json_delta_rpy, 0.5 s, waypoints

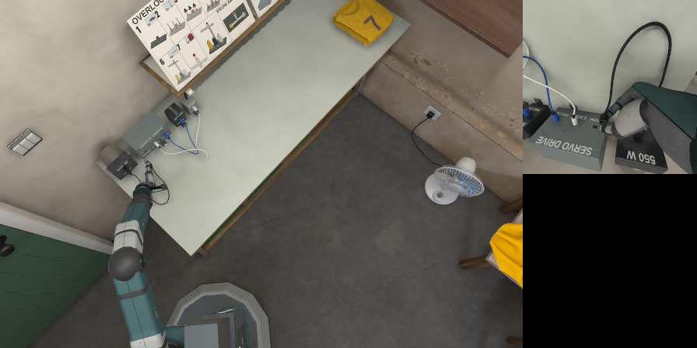R 163 -735 66, 7 -99 -9, 12 9 -99, 2, tips 14 35 125, 16 59 126, 7 45 63. Base. Camera -287 -170 1583, -1 -31 -95, -100 8 -2

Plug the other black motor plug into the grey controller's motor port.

{"arm": {"position": {"x": 3.6, "y": -4.9, "z": -5.7}, "rotation": {"roll": -0.3, "pitch": 0.6, "yaw": 0.9}, "grip": 0.00, "thumb": {"thumb_x": 0.9, "thumb_y": 8.3, "thumb_z": -2.4}, "index": {"index_x": 1.5, "index_y": -9.4, "index_z": -3.4}, "middle": {"middle_x": -0.1, "middle_y": 0.3, "middle_z": 0.7}}, "base": {"forward": -0.1, "left": 0.0, "turn_left": 0.0}}
